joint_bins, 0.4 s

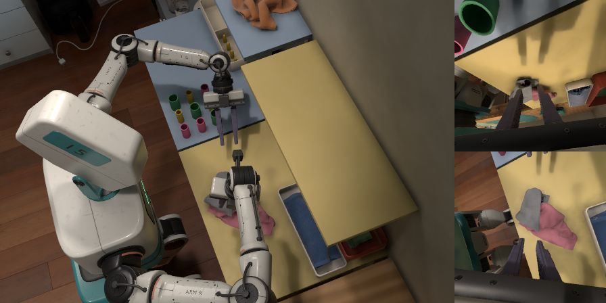R joints 110 33 -103 113 117 -73 13, 349 -56 170, -15 20 -97, 86 -45 -23, 27. L joints 72 59 -81 90 -54 75 -83, 435 181 98, -20 -68 -70, 96 -28 0, 34. Torso joints 303. Base. Camera 267 -600 1515, 9 46 -88, 93 -35 -9

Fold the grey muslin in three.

127 141 116 138 125 146 165 54 128 128 128 128 128 128 128 67 129 128 128 128
